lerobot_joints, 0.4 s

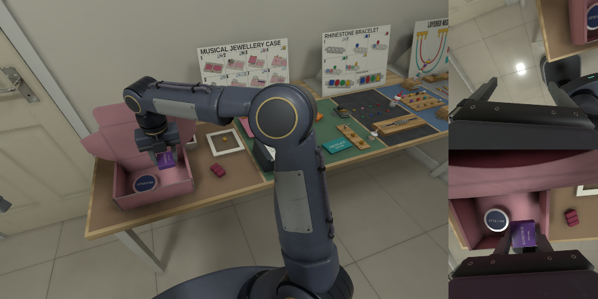R joints -27 45 15 71 -26 80 45, 480 48 941, 0 0 -100, 4 -100 0, 48. L joints -7 5 -29 82 -16 86 -42, 383 429 1029, 0 0 -100, -34 -94 0, 110. Torso joints 406. Base. Camera 49 -20 1419, 65 -18 -74, -27 -96 0
{"right_j1.pos": -27.3, "right_j2.pos": 44.8, "right_j3.pos": 15.3, "right_j4.pos": 71.1, "right_j5.pos": -26.4, "right_j6.pos": 79.8, "right_j7.pos": 45.2, "right_grip.pos": 44, "left_j1.pos": -7.4, "left_j2.pos": 5.4, "left_j3.pos": -29.4, "left_j4.pos": 81.5, "left_j5.pos": -15.9, "left_j6.pos": 86.3, "left_j7.pos": -41.7, "left_grip.pos": 100, "t1.pos": 405.5, "forward.pos": 0.0, "left.pos": 0.0, "turn_left.pos": 0.0}

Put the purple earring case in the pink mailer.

{"right_j1.pos": -26.0, "right_j2.pos": 48.2, "right_j3.pos": 14.0, "right_j4.pos": 73.6, "right_j5.pos": -27.5, "right_j6.pos": 73.6, "right_j7.pos": 45.3, "right_grip.pos": 35, "left_j1.pos": -7.4, "left_j2.pos": 5.4, "left_j3.pos": -29.4, "left_j4.pos": 81.5, "left_j5.pos": -15.9, "left_j6.pos": 86.3, "left_j7.pos": -41.7, "left_grip.pos": 100, "t1.pos": 405.5, "forward.pos": 0.0, "left.pos": 0.0, "turn_left.pos": 0.0}
